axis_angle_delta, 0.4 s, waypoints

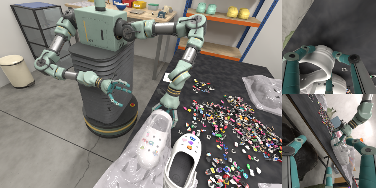R 298 311 70, -4 99 -14, 86 11 50, 121, tips 0 -74 147, 50 29 147, -63 37 147. L 365 557 39, 28 -5 -96, -95 16 -28, 65, tips 0 19 147, 43 -24 146, -46 -26 146. Camera 847 579 583, -73 -24 -64, -36 93 7

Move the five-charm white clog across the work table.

right position: 0.0 0.0 0.0; gripper: 12.1; thumb: 0.0 -0.1 0.0; index: 0.0 0.0 0.0; middle: 0.0 0.0 0.0
left position: -2.8 0.7 0.1; rotation: 0.45 -0.89 -0.10 0.5; gripper: 4.9; thumb: 0.0 -0.1 0.0; index: -1.9 0.4 -0.2; middle: 1.9 0.3 -0.2
